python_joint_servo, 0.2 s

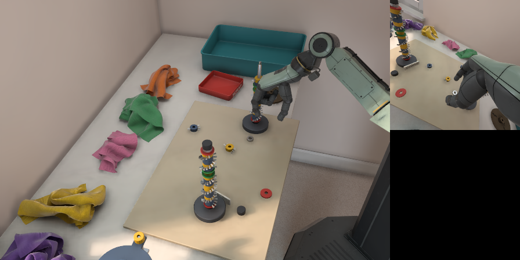R joints 82 -9 122 29 -87 -23, 256 -347 183, 18 16 -97, 65 -76 0, 33, tips 20 20 148, 19 92 150, 8 53 89, -13 49 80. Torso joints 755. Camera 879 333 960, -34 -65 -68, -86 50 -5
arm.servo_j([1.436, -0.149, 2.129, 0.505, -1.512, -0.400])
arm.gripper.move(0.033)
arm.move_thumb(0.020, 0.020, 0.148)
arm.move_index(0.019, 0.092, 0.150)
arm.move_middle(0.008, 0.053, 0.089)
arm.move_ring(-0.013, 0.049, 0.080)
torso.move(0.755)

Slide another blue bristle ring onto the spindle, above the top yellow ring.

arm.servo_j([1.329, -0.092, 1.998, 0.548, -1.468, -0.460])
arm.gripper.move(0.032)
arm.move_index(0.020, 0.091, 0.150)
arm.move_middle(0.008, 0.052, 0.089)
